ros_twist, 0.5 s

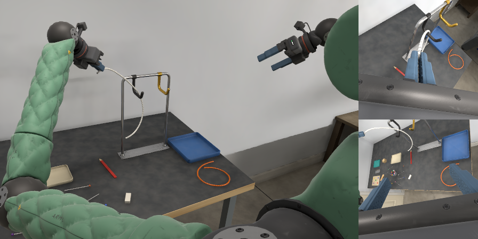R 632 -431 1387, 68 39 -62, 14 -90 -41, 110. L 998 34 1314, 35 -69 -64, -87 -50 6, 4. Camera -51 469 1678, 71 -55 -44, -58 -81 8

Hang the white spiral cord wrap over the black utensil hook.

right_twist: {linear: {x: 0.001, y: 0.002, z: 0.000}, angular: {x: 0.00, y: 0.00, z: 0.00}}
right_gripper: {position: 0.110}
left_twist: {linear: {x: 0.016, y: 0.097, z: -0.194}, angular: {x: -0.39, y: -0.12, z: -0.15}}
left_gripper: {position: 0.000}
